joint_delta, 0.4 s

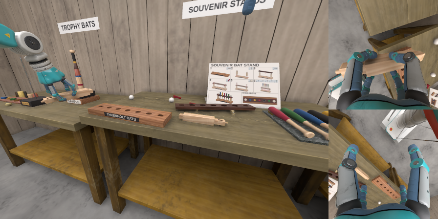R joints 143 44 -106 104 -39 73 160, 350 -54 322, 0 2 -100, 1 100 2, 126, tips 0 -73 123, 72 0 123, 0 72 123, -72 0 123. L joints 75 80 -85 63 -72 54 20, 579 584 108, 39 -1 -92, 84 42 35, 40, tips 0 25 123, 26 0 122, 0 -28 122, -28 0 122. Torso joints 400. Base. Head 13 20. Camera 168 22 232, 91 22 -34, 23 -97 0

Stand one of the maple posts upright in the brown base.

Rt500500500i500500500m500500500r500500500 L465530548571476403216485t500474486i465500479m498536479r537500479 B500500500
